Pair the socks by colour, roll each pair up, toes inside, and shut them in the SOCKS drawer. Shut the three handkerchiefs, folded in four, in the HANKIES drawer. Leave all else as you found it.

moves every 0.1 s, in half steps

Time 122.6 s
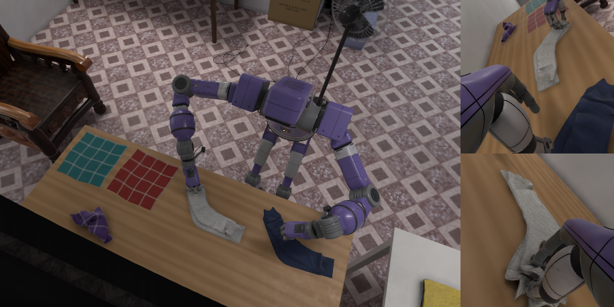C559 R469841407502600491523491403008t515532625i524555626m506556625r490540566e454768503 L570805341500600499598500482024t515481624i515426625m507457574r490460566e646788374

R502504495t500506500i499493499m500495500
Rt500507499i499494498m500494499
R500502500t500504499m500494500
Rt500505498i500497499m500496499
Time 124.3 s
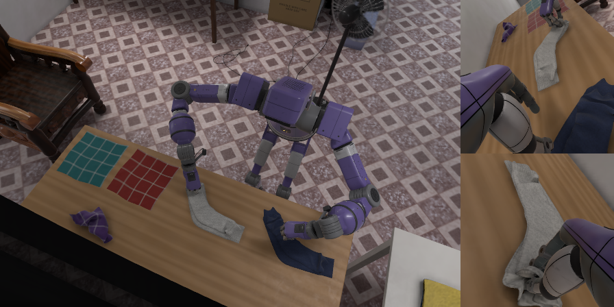C559 R469837406497599512524512404000t515535625i524550626m508551625r490542557e453771495 L570805341500600499598500482024t515481624i515426625m507457574r490460566e646788374

R503490488532500507500r500501499
R505492487533500509500
R503496488531500510500
R504498485530500508500
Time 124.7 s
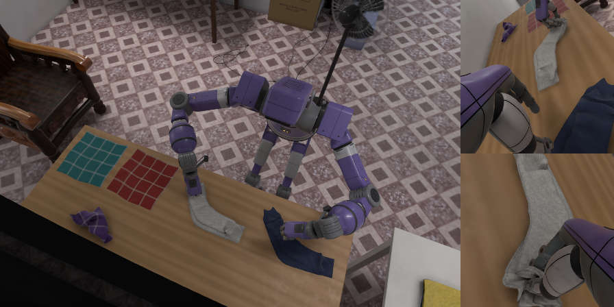C559 R469835404491593535522536409000t515535625i524550625m508551625r490543556e453776481 L570805341500600499598500482024t515481624i515426625m507457574r490460566e646788374

R504498485530500508500
R503498483530500508500
R504502485530500508500
R506504484533498509500
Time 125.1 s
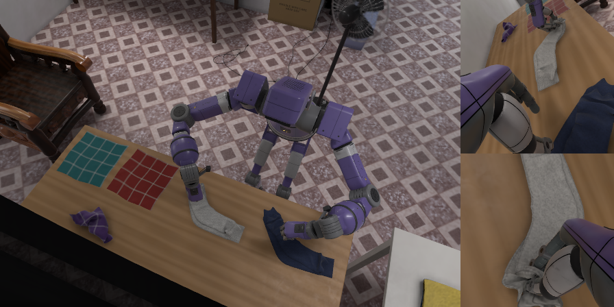C559 R470835402487582556520557420000t515535625i524549625m508551625r490543556e455779466 L570805341500600499598500482024t515481624i515426625m507457574r490460566e646788374

R504504485531498510500
R504506485530500508500
R505510487530500508500
R505510487528500509500
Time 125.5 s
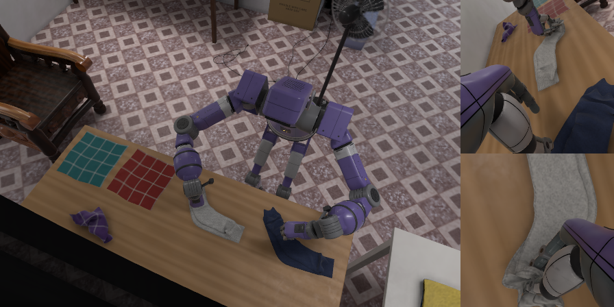C559 R471836399482566573516575436000t515535625i524549625m508551625r490543556e460781451 L570805341500600499598500482024t515481624i515426625m507457574r490460566e646788374

R503510488526500508500
R501510488522500505500
R503508492515498504500
R502506495511498504500
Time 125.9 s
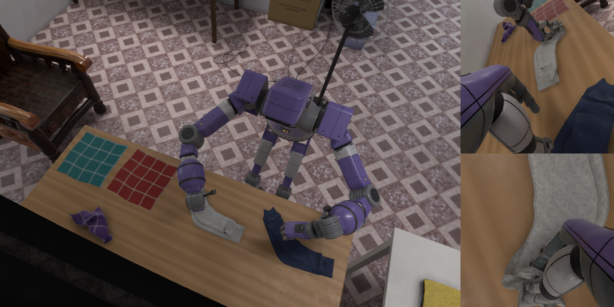C559 R471837397480552583513586450000t515535625i524549625m508551625r490543556e466782441 L570805341500600499598500482024t515481624i515426625m507457574r490460566e646788374

hold
hold
hold
hold
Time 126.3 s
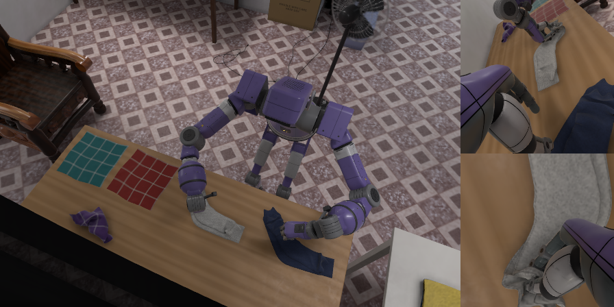C559 R471837397479549584512587452000t515535625i524549625m508551625r490543556e467782439 L570805341500600499598500482024t515481624i515426625m507457574r490460566e646788374

R503500496e500490496
R503500492e503486488
R502500486e507488481
R503500483503500501500e512492479
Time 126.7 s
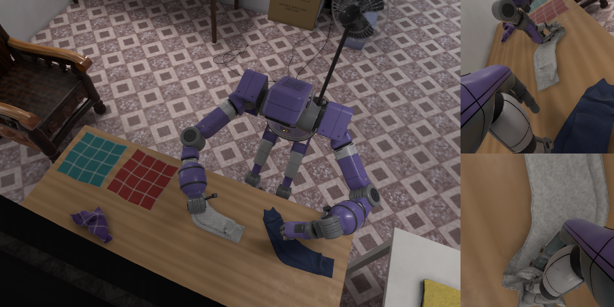C559 R472837395479549585512587452000t515535625i524549625m508551625r490543556e468780437 L570805341500600499598500482024t515481624i515426625m507457574r490460566e646788374

R505500482e514494478
R506500484
R503500488
R502500490503500501500
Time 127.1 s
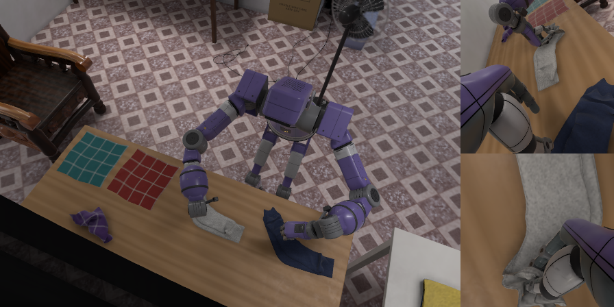C559 R473837392479548585512588453000t515535625i524549625m508551625r490543556e471779433 L570805341500600499598500482024t515481624i515426625m507457574r490460566e646788374

R501500493
hold
hold
hold
R501504497
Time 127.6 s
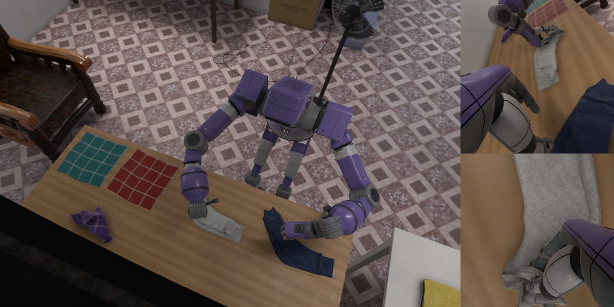C559 R473837391479547586511588454000t515535625i524549625m508551625r490543556e472779432 L570805341500600499598500482024t515481624i515426625m507457574r490460566e646788374

R502506495
R501506493
R501506493
Rt503526490
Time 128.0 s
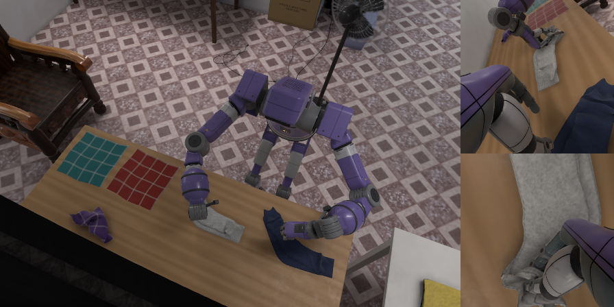C559 R473838390479547586511588454000t515535625i524549625m508550625r490543556e473779430 L570805341500600499598500482024t515481624i515426625m507457574r490460566e646788374

hold
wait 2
R501498497t503523491i497491496m498493496r500500501
R503496496t501510496i500503500m499503499r500499504
R503494496t501495499i501515501m500514500r500499505
